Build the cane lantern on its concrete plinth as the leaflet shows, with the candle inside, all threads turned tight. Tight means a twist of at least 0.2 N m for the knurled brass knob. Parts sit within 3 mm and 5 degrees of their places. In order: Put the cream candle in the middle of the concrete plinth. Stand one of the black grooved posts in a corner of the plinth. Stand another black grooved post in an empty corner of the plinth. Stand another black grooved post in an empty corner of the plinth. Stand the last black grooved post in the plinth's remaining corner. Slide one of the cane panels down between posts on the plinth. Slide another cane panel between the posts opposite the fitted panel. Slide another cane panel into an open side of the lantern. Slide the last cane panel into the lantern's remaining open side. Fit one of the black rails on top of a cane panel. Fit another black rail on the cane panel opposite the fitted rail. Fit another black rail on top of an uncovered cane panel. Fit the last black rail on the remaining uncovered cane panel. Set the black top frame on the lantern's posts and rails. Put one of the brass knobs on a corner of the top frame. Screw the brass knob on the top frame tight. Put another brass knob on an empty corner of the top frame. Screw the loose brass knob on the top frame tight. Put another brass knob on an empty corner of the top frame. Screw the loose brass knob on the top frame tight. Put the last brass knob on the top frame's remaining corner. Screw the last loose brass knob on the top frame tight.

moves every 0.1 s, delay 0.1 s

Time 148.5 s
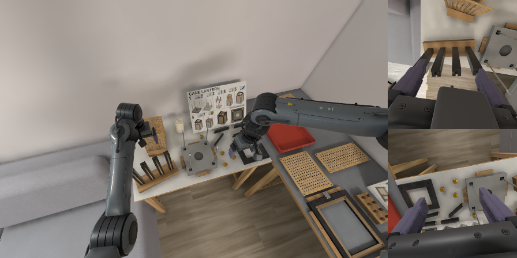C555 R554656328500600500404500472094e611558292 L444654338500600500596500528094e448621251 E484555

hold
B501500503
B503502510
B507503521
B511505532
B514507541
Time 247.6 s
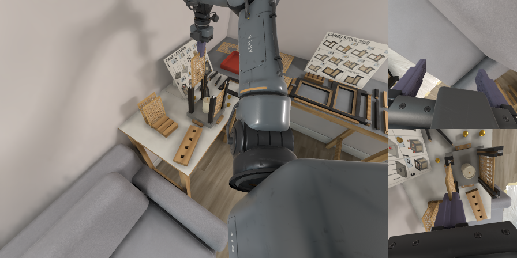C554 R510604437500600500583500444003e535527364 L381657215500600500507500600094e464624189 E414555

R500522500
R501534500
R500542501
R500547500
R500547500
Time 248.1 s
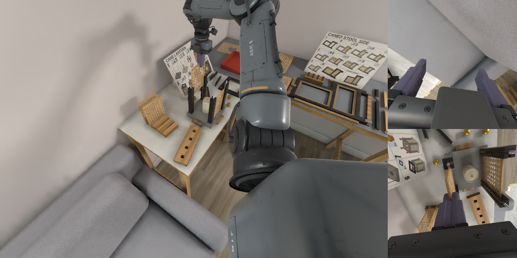C554 R510621438500600500583500444003e538533367 L381657215500600500507500600094e464624189 E414555

R500546500
R500543500
R499535500
R500526500
R500519501
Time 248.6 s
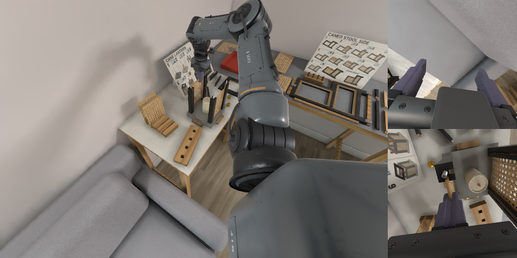C554 R510643437500600500583500444003e540546372 L381657215500600500507500600094e464624189 E414555

R500516501
R500514500
R500513500
R500507500
R500502500
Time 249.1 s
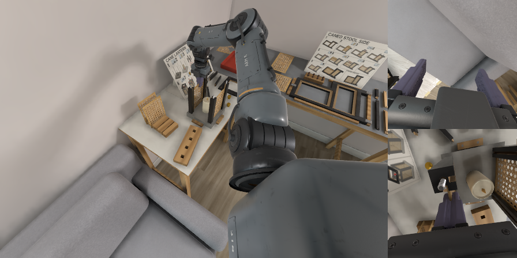C554 R510651438500600500583500444003e540552374 L381657215500600500507500600094e464624189 E414555

hold
hold
R500500500
hold
hold
hold
R500500500500500500519
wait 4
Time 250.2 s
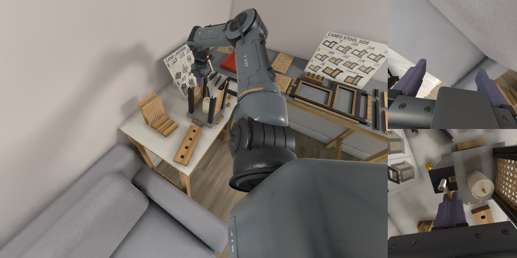C554 R510651438500600500583500444010e540552374 L381657215500600500507500600094e464624189 E414555

hold
R500497500
R499489499
R497480499499501500506
R492474497
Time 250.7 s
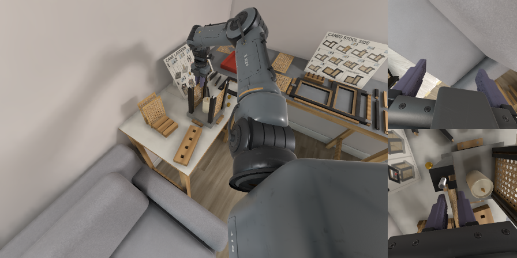C554 R510649437500600500583500444022e540550373 L381657215500600500507500600094e464624189 E414555

R488475495
R485480493
R485487492
R488493494499501499500
R488495495
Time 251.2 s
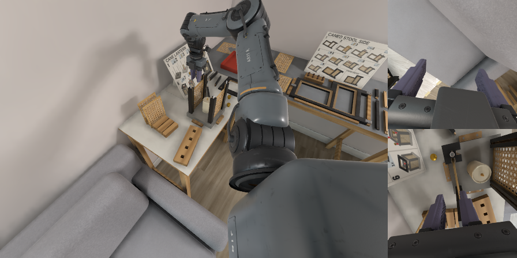C554 R503638435500600499582500443028e538544372 L381657215500600500507500600094e464624189 E414555

R480494492
R476493489500501499500
R478495490
R483498492
R486500494499500500500
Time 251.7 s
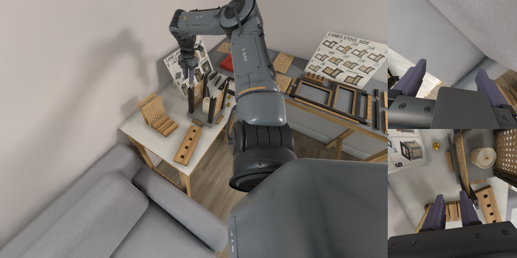C554 R493635430502600499581498441028e533543371 L381657215500600500507500600094e464624189 E414555

R483502493499501499500
R473505488499501499500
R462508483499501499500
R453512480499502499500
R448514478499502498500
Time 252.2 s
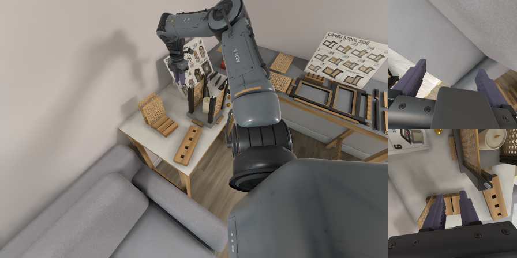C554 R479637424503600497580496440028e524544371 L381657215500600500507500600094e464624189 E414555

R447514477499502498500
R451513478499502499500
R458512482499501499500
R466510485499501499500
R475507489
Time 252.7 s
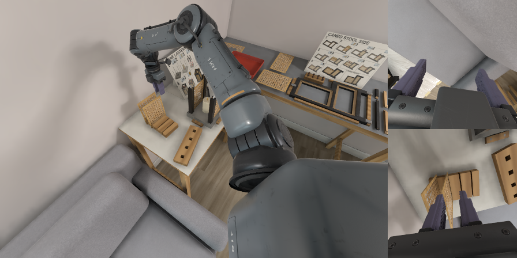C554 R452644413507600495578492438028e500548365 L381657215500600500507500600094e464624189 E414555

R485504493
R494502498500500500500
hold
hold
R501506500500501500500
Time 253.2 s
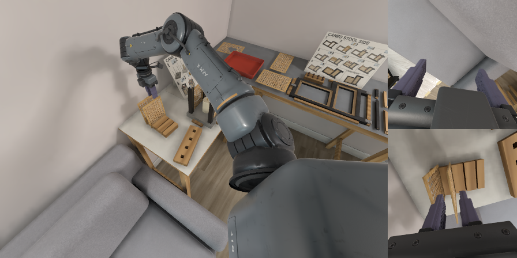C554 R445646409507600495577491437028e493550362 L381657215500600500507500600094e464624189 E414555

R502514499500502501500
R502521498
R501523499
R500520500
R500514500
